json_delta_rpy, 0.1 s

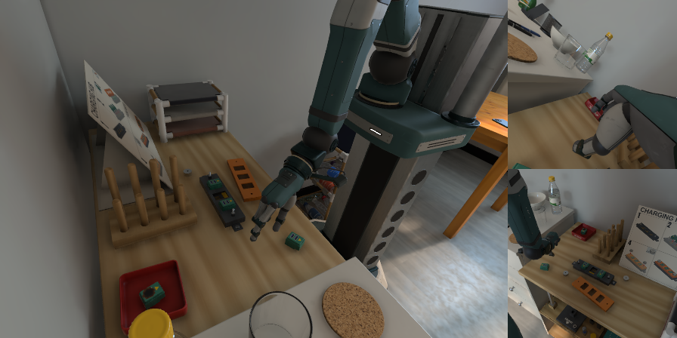R 517 218 861, 32 16 -93, 86 36 35, 43, tips 15 7 124, 15 87 125, 6 44 74. Camera 727 548 1298, -36 -73 -58, -92 39 8

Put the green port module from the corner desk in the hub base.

{"arm": {"position": {"x": -21.3, "y": -2.2, "z": -5.9}, "rotation": {"roll": -2.2, "pitch": 4.5, "yaw": 0.9}, "grip": 0.45}}
